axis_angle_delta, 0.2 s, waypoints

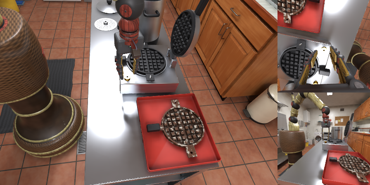R 540 -385 938, 1 1 -100, -100 3 -1, 48. Camera 361 -826 1445, 29 51 -81, 92 -39 8

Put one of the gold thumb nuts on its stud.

position: -0.1 0.0 -2.2; gripper: 3.9
